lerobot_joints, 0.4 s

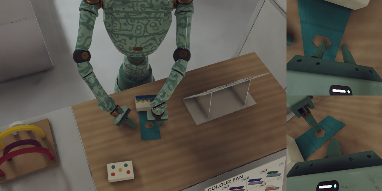R joints 64 16 -120 51 -127 -23 39, 560 -28 875, 45 75 -49, 85 -52 0, 0. L joints 66 2 -92 35 98 -79 -118, 547 97 873, 1 2 -100, -6 100 2, 51. Torso joints 458. Base. Camera 1305 -71 2344, -54 6 -84, 4 100 4
{"right_j1.pos": 64.4, "right_j2.pos": 15.7, "right_j3.pos": -119.5, "right_j4.pos": 51.4, "right_j5.pos": -127.5, "right_j6.pos": -23.0, "right_j7.pos": 38.6, "right_grip.pos": 0, "left_j1.pos": 66.2, "left_j2.pos": 2.1, "left_j3.pos": -91.9, "left_j4.pos": 34.6, "left_j5.pos": 97.8, "left_j6.pos": -79.2, "left_j7.pos": -117.7, "left_grip.pos": 46, "t1.pos": 458.5, "forward.pos": 0.0, "left.pos": 0.0, "turn_left.pos": 0.0}

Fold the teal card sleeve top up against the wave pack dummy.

{"right_j1.pos": 65.1, "right_j2.pos": 16.3, "right_j3.pos": -119.4, "right_j4.pos": 53.2, "right_j5.pos": -127.4, "right_j6.pos": -21.1, "right_j7.pos": 37.6, "right_grip.pos": 0, "left_j1.pos": 66.3, "left_j2.pos": 2.0, "left_j3.pos": -92.0, "left_j4.pos": 34.6, "left_j5.pos": 97.8, "left_j6.pos": -79.6, "left_j7.pos": -117.5, "left_grip.pos": 46, "t1.pos": 458.1, "forward.pos": -0.1, "left.pos": -0.1, "turn_left.pos": 0.0}
